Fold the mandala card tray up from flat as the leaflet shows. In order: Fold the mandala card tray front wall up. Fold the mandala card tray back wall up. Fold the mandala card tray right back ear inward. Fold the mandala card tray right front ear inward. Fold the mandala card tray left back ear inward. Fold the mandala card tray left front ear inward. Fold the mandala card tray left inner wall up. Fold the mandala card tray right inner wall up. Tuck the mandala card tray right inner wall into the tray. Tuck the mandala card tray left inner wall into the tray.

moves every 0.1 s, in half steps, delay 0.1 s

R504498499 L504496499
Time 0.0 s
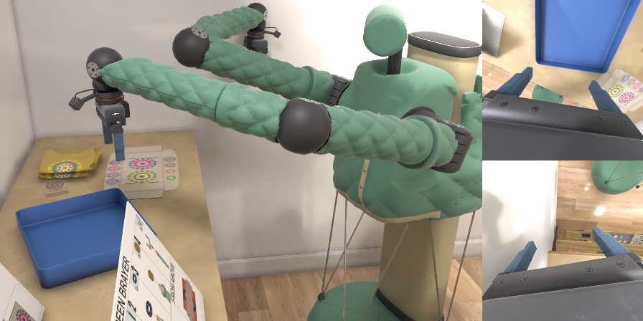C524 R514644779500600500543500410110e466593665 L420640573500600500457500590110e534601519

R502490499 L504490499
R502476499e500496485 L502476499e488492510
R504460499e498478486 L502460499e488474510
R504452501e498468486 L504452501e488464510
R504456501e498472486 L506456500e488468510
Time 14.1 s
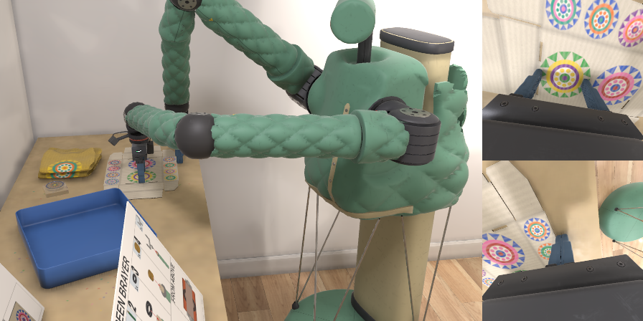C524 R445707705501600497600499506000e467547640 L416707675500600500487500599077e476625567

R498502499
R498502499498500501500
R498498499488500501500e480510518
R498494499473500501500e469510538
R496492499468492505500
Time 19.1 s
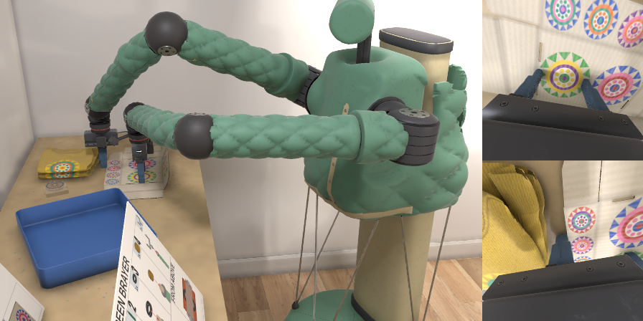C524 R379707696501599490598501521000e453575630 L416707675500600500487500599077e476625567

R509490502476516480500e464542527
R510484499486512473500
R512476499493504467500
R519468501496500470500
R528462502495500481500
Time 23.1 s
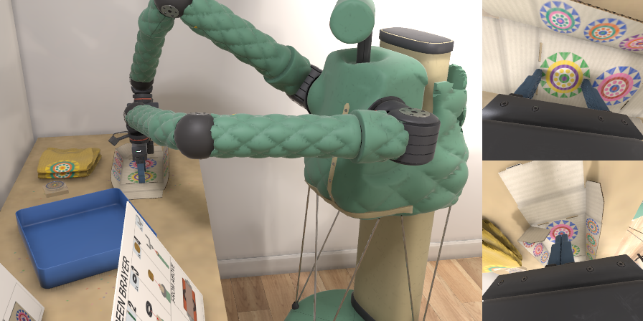C524 R416689717504594466599501513000e457554651 L416707675500600500487500599077e476625567

R595504548e491494536
R590510545e487502541
R561542530
R521566515
R468542503
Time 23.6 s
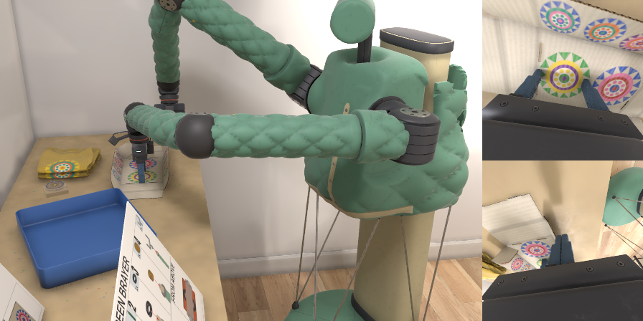C524 R436696728504594466599501512000e455551661 L416707675500600500487500599077e476625567

R429500491
R430480458
R452486426e511508445
R485502413e515508444
R512518420e512512449
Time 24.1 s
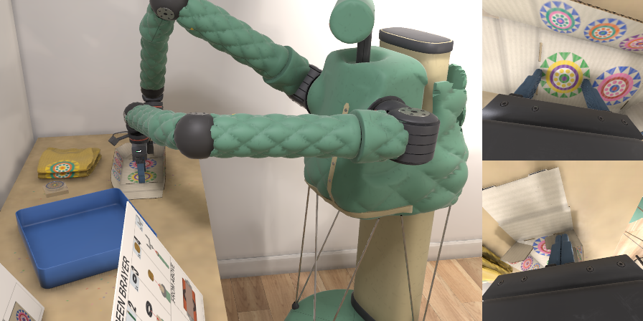C524 R422698717504594467599500513000e453556655 L416707675500600500487500599077e476625567

R527522440
R531516464
R522506483
hold
hold
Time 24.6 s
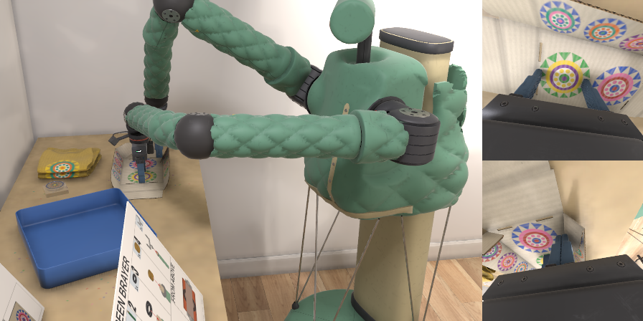C524 R427702706504594466599500513000e457556646 L416707675500600500487500599077e476625567

hold
hold
R472490496
R441484492
R430482489
R437486491502500499500 L501508498500500500489
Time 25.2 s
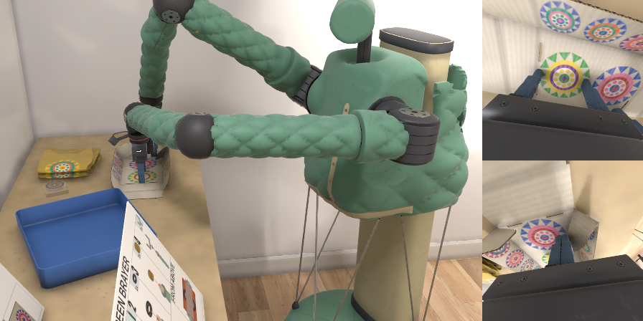C524 R420701705504594466599500513000e456557645 L416707675500600500487500599077e476625567

R463498494511500503500e496526470 L498484492502500501500
R489510497524500504500e507532444 L494456485506500500462
R503512497531500506500e512542424 L490432474509498502500
R506512498531500506500e512550420 L485426463513500502474
R506516498531500506500e511556422 L467440449520500503500
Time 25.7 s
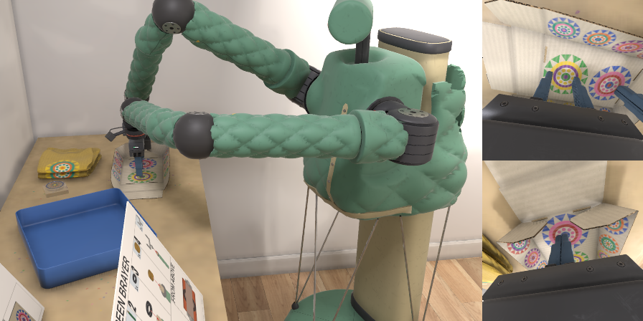C524 R411702704503598480599500513000e459562633 L414699672500600504487496599039e477622562

R502518499528500504500e511558428 L448464440524500504489
R500516500520500503500e502546456 L431482432526500503500
R501512502 L426498432526500503493
R503508503 L433518440522500504500
R502506501 L451538454518500505500
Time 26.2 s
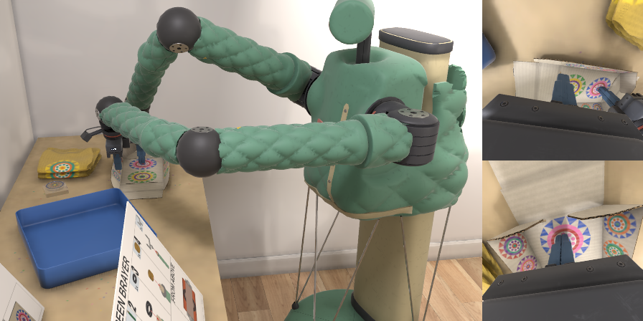C524 R411707704500600500599500513000e462571620 L399691656497597525487474596000e480628544

L475552470511500503500
L499550490
L524522495
L546492493
L563474509
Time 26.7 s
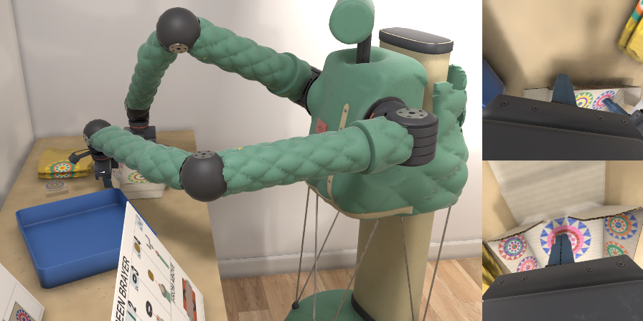C524 R411707704500600500599500513000e462571620 L394702649496594534488466593000e482638538

L569476537
L552486564
L529498581
L500512581e475514574
L476520567e476520577
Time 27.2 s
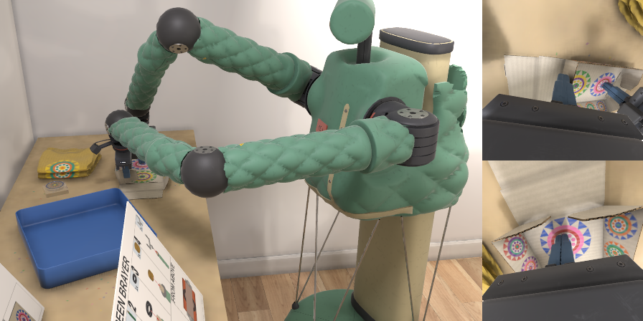C524 R411707704499600500599501513000e462571620 L408698661495594533488466593000e481635539

Re489516499 L469518544
L473510522
L499484498
L529464479
L548438465
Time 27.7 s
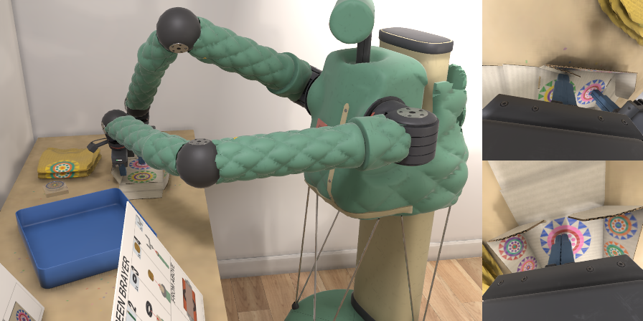C524 R411707704500600500599500513000e462571620 L402702671496594533488466593000e478636551

L562434462
R504506499 L579450465
L594474471
L602494477
L606502478
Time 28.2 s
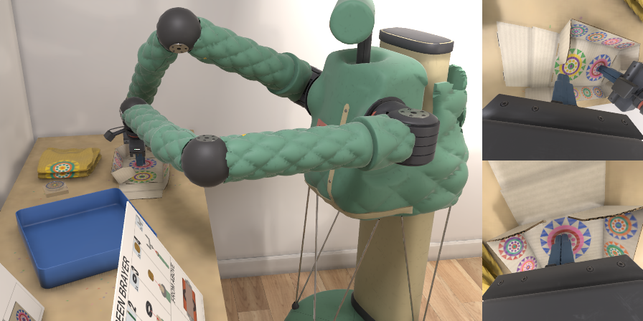C524 R411707704499600500599501513000e462571620 L420689662495594534488466593000e483627534

L604506479
L598512480
L565540486
L526566488
L473544487
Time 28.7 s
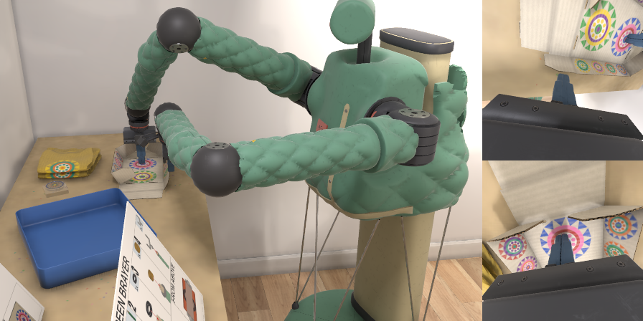C524 R411707704499600500599501513000e462571620 L444694657495594534488466593000e489627521

L432502488
L422482518
L432486555
L462504579e465510581
L489518584
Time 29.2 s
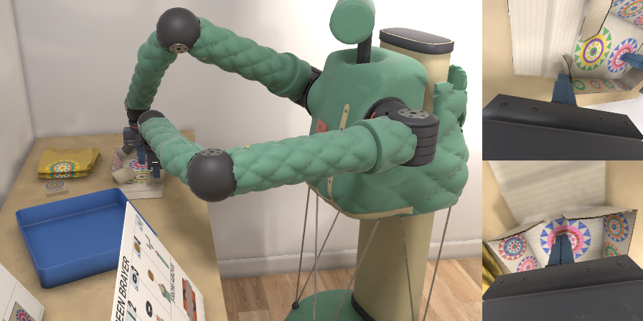C524 R411707704499600500599501513000e462571620 L430698660496594534488466593000e485632529

L510520566
L522514541
L518506518
hold
hold
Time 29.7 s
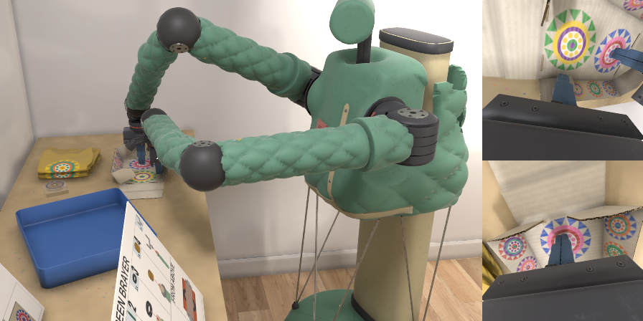C524 R411707704499600500599501513000e462571620 L431702675496594534488466593000e481634542

hold
hold
Re486490525
Re486464552
Re486456566
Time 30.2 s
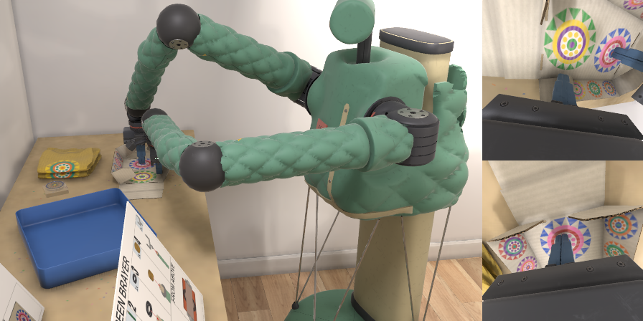C524 R411707704499600500599501513000e462569622 L431702675496594534488466593000e481634542

Re488460566
Re486464568
Re486468566
Re486486546
hold
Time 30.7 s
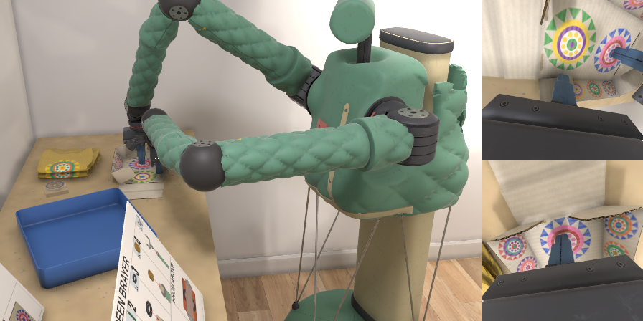C524 R411707704499600500599501513000e461554640 L431702675496594534488466593000e481634542

hold
hold
L491476490498500501500
L477454479494502500500
L468436468491502498500
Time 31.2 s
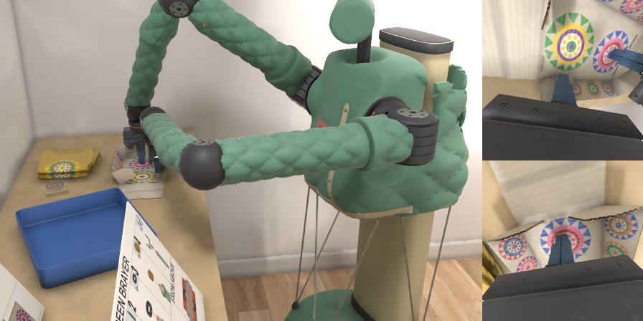C524 R411707704499600500599501513000e462552642 L429700674495594533488467594000e481633541

L464432454487502499500
L468452430483502499500
L475476412481504499500
L485504404481504499500
L493522402479504498500
